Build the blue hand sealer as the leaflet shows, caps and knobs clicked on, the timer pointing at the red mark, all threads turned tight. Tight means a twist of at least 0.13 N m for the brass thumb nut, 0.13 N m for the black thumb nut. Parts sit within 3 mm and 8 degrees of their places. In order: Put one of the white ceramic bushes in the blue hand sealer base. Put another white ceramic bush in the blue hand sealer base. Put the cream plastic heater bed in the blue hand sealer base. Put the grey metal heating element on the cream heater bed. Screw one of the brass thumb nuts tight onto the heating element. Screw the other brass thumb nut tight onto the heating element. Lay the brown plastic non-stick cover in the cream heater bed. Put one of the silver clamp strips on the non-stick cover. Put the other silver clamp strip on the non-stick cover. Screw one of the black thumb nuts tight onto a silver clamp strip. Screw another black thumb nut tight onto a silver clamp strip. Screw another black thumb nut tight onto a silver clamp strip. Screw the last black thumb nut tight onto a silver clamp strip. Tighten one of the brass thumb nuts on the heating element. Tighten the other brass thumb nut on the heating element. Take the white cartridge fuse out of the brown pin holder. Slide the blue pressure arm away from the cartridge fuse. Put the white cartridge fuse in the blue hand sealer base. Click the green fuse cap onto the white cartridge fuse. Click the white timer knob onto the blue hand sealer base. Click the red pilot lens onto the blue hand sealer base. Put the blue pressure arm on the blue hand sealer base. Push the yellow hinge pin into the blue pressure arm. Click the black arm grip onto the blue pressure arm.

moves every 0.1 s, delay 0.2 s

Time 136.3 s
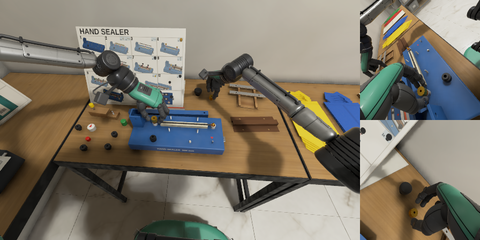C552 R537617379500600500481500598033t515523624i524571625m506571625r490540566l479539559e584571282 L477607337499600502402499481026t515474624i523432626m506432625r490460566l479461560e403512286 E504543

L499499502501476500500e528467500
L499500501500484500500e519480500
hold
L500499500500498500500
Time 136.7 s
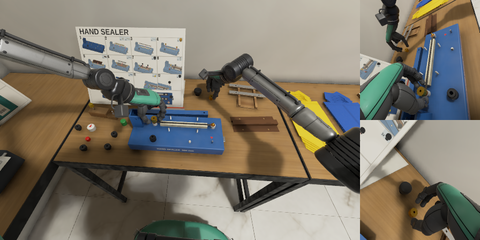C552 R536617378500600500481500598033t515523624i524571625m506571625r490540566l479539559e584571281 L477606337499600502415501447026t515474624i523432626m506432625r490460566l479461560e411498286 E504543

hold
hold
hold
hold
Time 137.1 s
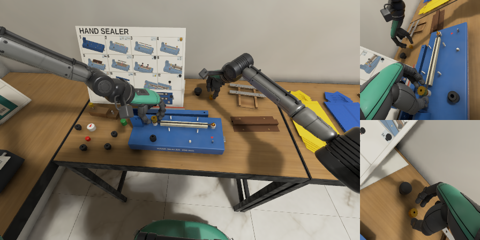C552 R536617379500600500481500598033t515523624i524571625m506571625r490540566l479539559e584571281 L477606337500600502417501444026t515474624i523432626m506432625r490460566l479461560e413497286 E504543

hold
Le494504499
hold
Le489510499
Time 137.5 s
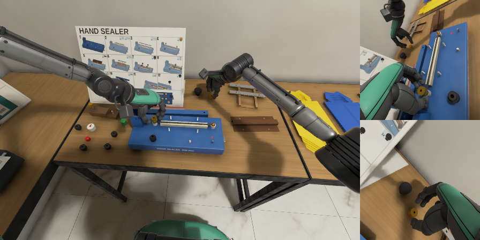C552 R536617379500600500481500598033t515523624i524571625m506571625r490540566l479539559e584571281 L477606337499600502417501444026t515474624i523432626m506432625r490460566l479461560e412497285 E504543

L501499499e485513498
Le480518497
Le478522496
L499500500500494500500e487513497
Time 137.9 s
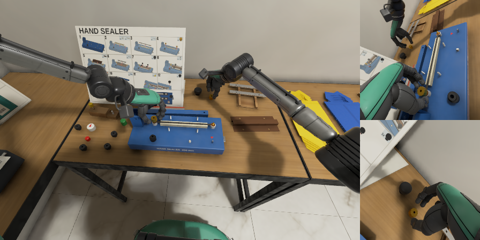C552 R536617379500600500481500598033t515523624i524571625m506571625r490540566l479539559e584571281 L477606337499600502417501444026t515474624i523432626m506432625r490460566l479461560e406502285 E504543

L500501499500488500500e492509498
L501500499500484500500e487516497
L501499500500483499500
L499499501500483500500
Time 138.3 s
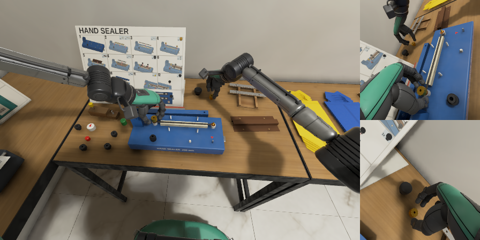C552 R536617378500600500481500598033t515523624i524571625m506571625r490540566l479539559e584571281 L477606336499600502426500433026t515474624i523432626m506432625r490460566l479461560e400509283 E504543

L500500500500476500500
L501500500500465500500t500499500i500502500m501501500e503510507
L501499500501457500500t500495500i500505500m501505500
L501499500501457500500i500505500m500505500
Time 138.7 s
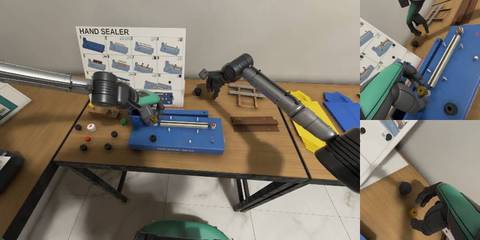C552 R536617378500600500481500598033t515523624i524571625m506571625r490540566l479539559e584571281 L477606337499600501455501411026t515474624i523433626m506433625r490460566l479461560e398515284 E504543

L501499499500484500500t500495500i500506500m500505500
L500500499499521500500t500499500i500501500m500501500
L499500500499543501500t500495498i500502499m500502498r500500499l500500499
L499501499500548500500t500491497i499503498m500504497r500500497l500500497
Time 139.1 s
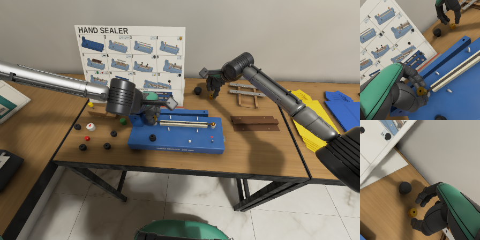C552 R536617378500600500481500598033t515523624i524571625m506571625r490540566l479539559e584571281 L477605336499600501474501403017t515470625i524439626m507437626r490460566l479461560e400515286 E504543

L500500499500542499500t500490497i499505498m500505498
L500499500500529499500r500500497l501500497e521467502
L500499500500517500500r500500497
L499499501500512500500l501500498e521478504
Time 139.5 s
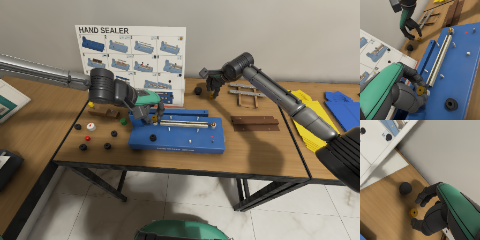C552 R537617378500600500481500598033t515523624i524571625m506571625r490540566l479539559e584571281 L477606336499600501426500433015t516468624i523439625m507438625r490460563l479461557e403506284 E504543

L499499501501511500500r500500497l500500498e506496502
L501499501501511500500e487515499
L501499500500512500500r499500497l500500498e476529497
L501499500500513499500
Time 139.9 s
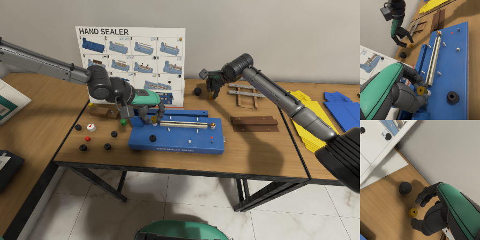C552 R536617379500600500481500598033t515523624i524571625m506571625r490540566l479539559e584571282 L476606337499600502416500446015t517469624i523439625m507439625r491460560l479460554e406503285 E504543

L501499500500512500500
L501499500500514500500t498490497r500499499l500499499
L501499500500525500500
L500499500500536500500
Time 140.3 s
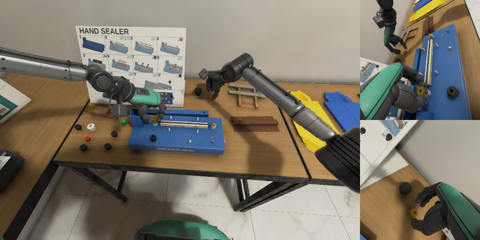C552 R536617379500600500481500598033t515523624i524571625m506571625r490540566l479539559e584571282 L477606337499600502406500465015t516469624i523440625m507439625r490460557l479460552e398515284 E504543

L500499500500544500500i500503499r500499499l500499499e512518515
L500499500499550500500e527503523
L501499500499553500500t499495499i500502500m500502500e537500528
L501499499500555500500t500501500i499500500m500501500r500501501l500501501e544499529
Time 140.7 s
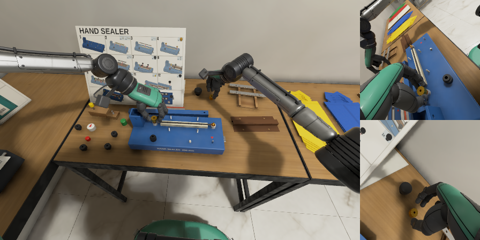C552 R537617379501600500481500598033t515523624i524571625m506571625r490540566l479539559e584571281 L476606337499600502402498519015t516468624i524439625m507438625r490459557l478459551e401524289 E504543

L501499499500544500500t500501500i499499500m500499500e539496522
L501499499499523500500t500502500i500498500m500498500
Lt499501500i500498500m500497500
Lt499502500i500497500m500497500
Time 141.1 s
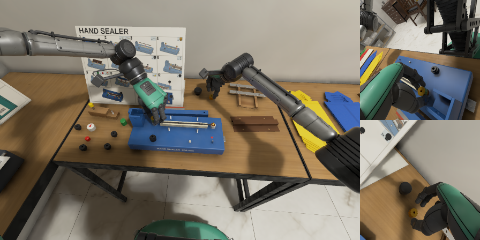C552 R536617379500600500481500598033t515523624i524571625m506571625r490540566l479539559e584571281 L477606336500600502429499570020t516472624i523437625m507437625r490460558l478460552e414523297 E504543

hold
hold
L500500500500479501500m500498500r500500501l501500501
L499500500501457500500i500499500r500500503l501501504
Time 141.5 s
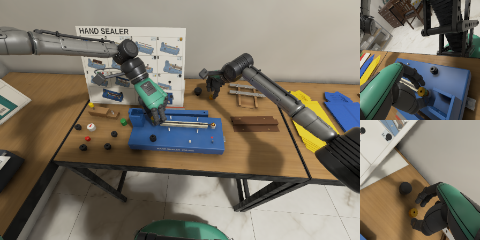C552 R536617378500600500481500598033t515523624i524571625m506571625r490540566l479539559e584571281 L477606336500600501429499570024t516473624i523435625m507435625r490460558l478460552e415523297 E504543

L498499500501447500500r500500504e465483475
L499499500500446499500i501498500r500501503l500501504
L500499500500446499500r500500502l500500503
L501500499500448499500r500500502
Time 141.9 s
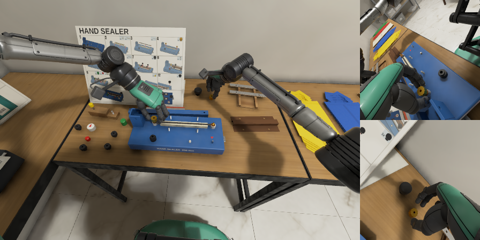C552 R537617379500600500481500598033t515523624i524571625m506571625r490540566l479539559e584571282 L477606337499600502401499511025t516474624i523434625m507433625r490460562l479461556e404517289 E504543

L501499499501460500500r500500502l500500502
L500499500501474500500m500499500r500500502
L499499501500481500500r500500502
L498500501500487500500e517482500
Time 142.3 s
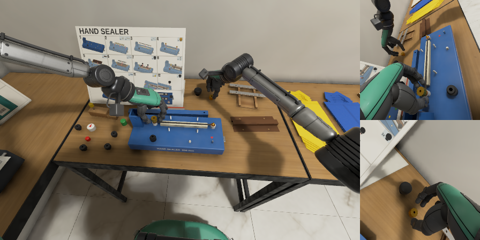C552 R536617379500600500481500598033t515523624i524571625m506571625r490540566l479539559e584571282 L477606337499600502411500455026t516474624i524433625m507433625r490460564l478461559e408502286 E504543

L499500500500493500500r500499501
hold
hold
hold
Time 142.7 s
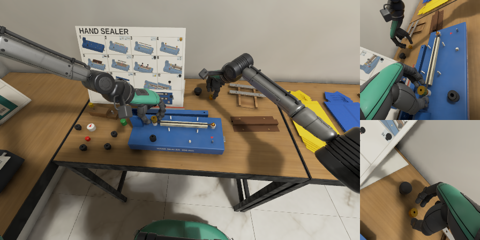C552 R536617378500600500481500598033t515523624i524571625m506571625r490540566l479539559e584571281 L476606337500600502417501444026t516474624i524433625m507432625r490460565l478461559e413497286 E504543

hold
L500499500
hold
L501499501e498502500
Le498502500
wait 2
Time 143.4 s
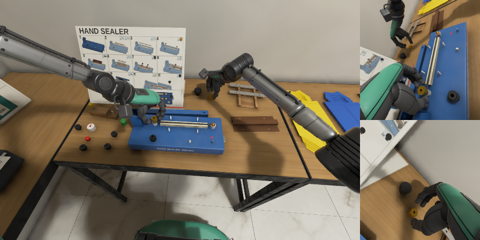C552 R536617378500600500481500598033t515523624i524571625m506571625r490540566l479539559e584571281 L477606337500600502417501445026t516474624i524433625m507432625r490459566l478461559e412497286 E504543

hold
Le497502500
Le493505499
Le491507499
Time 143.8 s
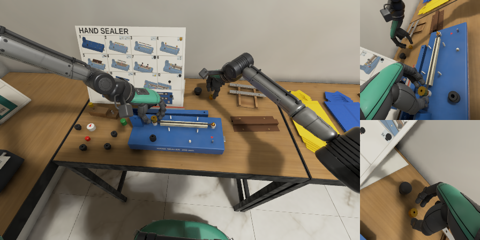C552 R537617379500600500481500598033t515523624i524571625m506571625r490540566l479539559e584571281 L477606337499600502417501445026t516474624i524433625m507432625r490459566l478461559e412498286 E504543

Le488512499
L501499499e484513497
Le479520496
Le477524495
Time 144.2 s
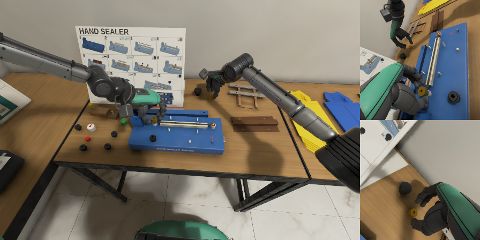C552 R536617379500600500481500598033t515523624i524571625m506571625r490540566l479539559e584571281 L477606337499600502417500444026t516474624i524433625m507432625r490459566l478461559e407502285 E504543

L499500500500494500500e485516496
L499500499500486500500e491510497
L501499499500482500500
L501499499500480500500t499498500i500501500m500502500
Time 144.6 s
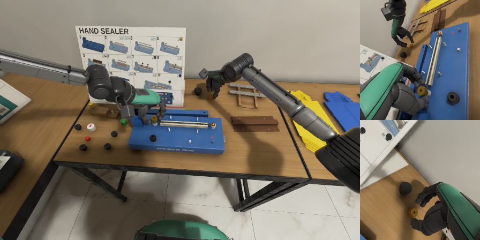C552 R536617378500600500481500598033t515523624i524571625m506571625r490540566l479539559e584571281 L476606337499600501422500437026t516474624i524433625m507432625r490459566l478461559e400509283 E504543

L500500499500474500500t499495500i500504500m500505500
L500500500501470500500
L500499501501492500500t500495500i500504500m500505500e500503501
L501500499500521500500t500496500i500504500m500499500
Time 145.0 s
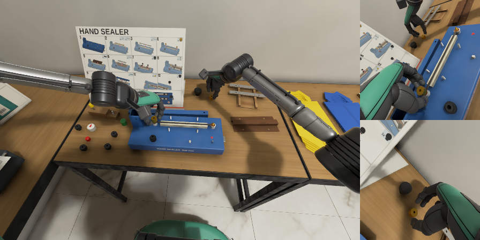C552 R537617379500600500481500598033t515523624i524571625m506571625r490540566l479539559e584571281 L477606337499600501449501414019t515470624i524436625m507436625r490459566l478461559e397516283 E504543

L500500499500534500500t500499500i499500500m500501500
L499500500500528500500t500495499i499500500m500503499
L499498503500519500500t501492497i499502499m499507498r500500497l501499498e518478504
L500498502501516500500
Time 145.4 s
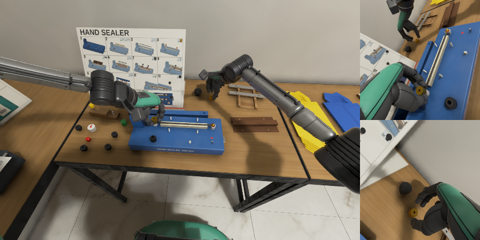C552 R536618379500600500481500598033t515523624i524571625m506571625r490540566l479539559e584571282 L477607336499600502423500436017t515468625i523437625m507436626r490459566l478461559e402508284 E504543

L501499501501516500500t499490497i500504499r500500497l501499497
L500499500500517499500t498489497i500503499r500500497
L500499500500518499500l500500498
L501498500500526500500r499500497l500500498
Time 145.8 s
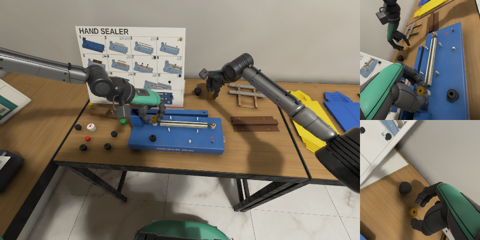C552 R537617379500600500481500598033t515523624i524571625m506571625r490540566l479539559e584571282 L477606337499600502411500455015t517468624i523439625m506438625r491459562l479460556e399513283 E504543

L501498500500535501500t497489496l500500498
L500498500499542500500r500499497l500499498e509522513
L500499500499548500500l500499498
L501498500500552500500t498494499i500501500m500503499r500500499l500500499
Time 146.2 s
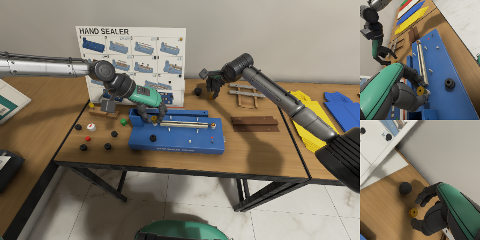C552 R537617379501600500481500598033t515523624i524571625m506571625r490540566l479539559e584571281 L476607336499600502400499498014t516468624i524439624m506438625r490459559l479459554e397525285 E504543

L502499500500554500500t500499500i500501500m500501500r500501501l500501501
L502499499499547500500t500501500i500499500m500499500
L501499499499527500500t500501500m500498500e528495515
Lt499501500i500498500m500497500
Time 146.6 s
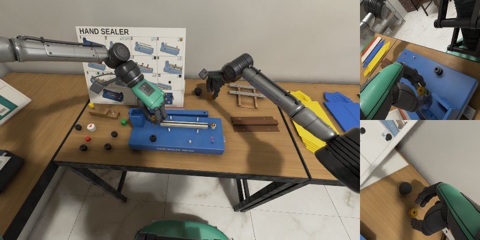C552 R536617379501600500481500598033t515523624i524571625m506571625r490540566l479539559e584571281 L477607337500600503423498564017t517470625i524438625m506438625r490460559l478460554e412524296 E504543

Lt499501500i500497500m500497500
Lt499502499m500497500
Li500499500
hold
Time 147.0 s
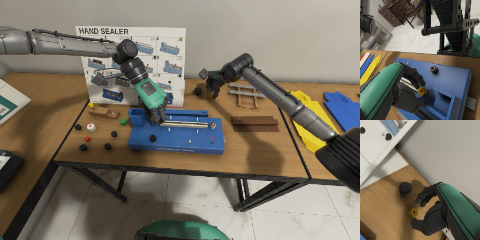C552 R536617379500600500481500598033t515523624i524571625m506571625r490540566l479539559e584571281 L477606337500600502428499570023t517473624i524435625m506434625r490460559l478460554e415523297 E504543

L499500499i500499500m500499500r500500503l500500502
Lt499501500i500498500r500500504l501502503
L499500499i500498501r500501503l501502503
Lr500500502l501501503
Lr500500502l500499503
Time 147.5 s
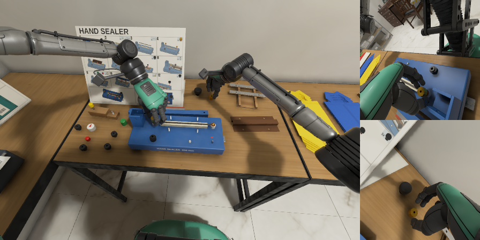C552 R536617379500600500481500598033t515523624i524571625m506571625r490540566l479539559e584571281 L476606336500600502428498570026t516474624i524433625m506433625r490460562l479461557e414523297 E504543

L500500500500499500500l500500501
L500499500500484500500r500500502l500500501
L500499500500463500500
L500499500500450500500
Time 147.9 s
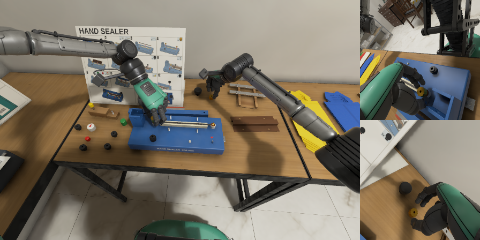C552 R536617378500600500481500598033t515523624i524571625m506571625r490540566l479539559e584571281 L476606336500600502423498564026t516474624i524433626m506433625r490460565l479461559e413522296 E504543

L500499500500446499500
L500499500500446499500
L501499499500447499500
L501499499500454499500
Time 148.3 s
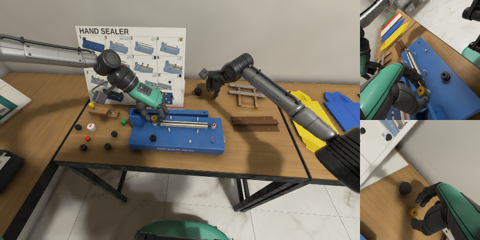C552 R537617379500600500481500598033t515523624i524571625m506571625r490540566l479539559e584571281 L476606337499600502400499495026t516474624i524433626m506433625r490460565l479461559e402515287 E504543

L499499499501464500500t500500501
L499499501501478500500
hold
L500500500500498500500
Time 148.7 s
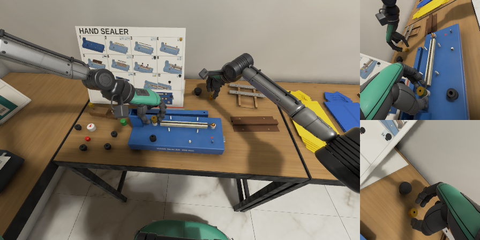C552 R536617379500600500481500598033t515523624i524571625m506571625r490540566l479539559e584571282 L476606337500600502416501446026t515474625i524433626m506433625r490460565l479461559e412498286 E504543

hold
hold
hold
hold
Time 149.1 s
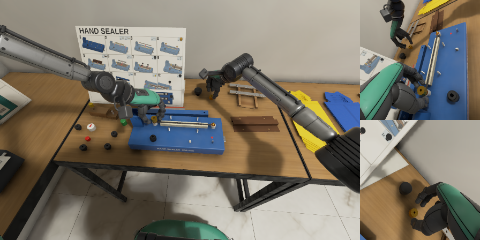C552 R536617379500600500481500598033t515523624i524571625m506571625r490540566l479539559e584571281 L477606336500600502417501445026t515474625i524433626m506433625r490460565l479461559e413497286 E504543

hold
L500499501
hold
hold
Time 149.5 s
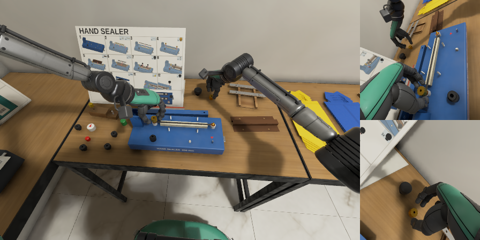C552 R536617379500600500481500598033t515523624i524571625m506571625r490540566l479539559e584571281 L477606337500600502417501445026t515474625i524433626m506433625r490460565l479461559e413497286 E504543

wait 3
Le497503500
hold
hold
Le496502499
